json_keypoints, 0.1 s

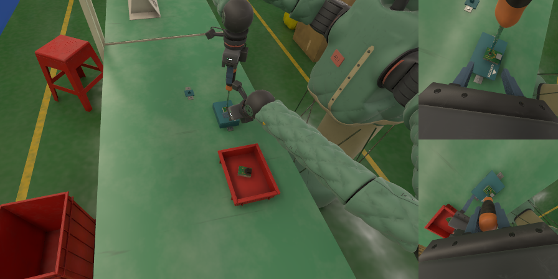R 612 -50 200, 0 -1 -100, -58 -81 1, 29. L 607 1 71, 5 -64 -77, -100 -8 0, 62. Camera 918 559 718, -22 -57 -79, -94 33 2
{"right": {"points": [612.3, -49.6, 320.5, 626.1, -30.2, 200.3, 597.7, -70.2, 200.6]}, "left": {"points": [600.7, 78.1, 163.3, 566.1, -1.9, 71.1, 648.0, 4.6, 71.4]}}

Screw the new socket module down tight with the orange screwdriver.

{"right": {"points": [613.0, -49.8, 318.3, 621.0, -45.5, 198.2, 603.4, -54.9, 198.4]}, "left": {"points": [600.9, 78.1, 163.3, 566.4, -1.9, 71.2, 648.2, 4.6, 71.4]}}
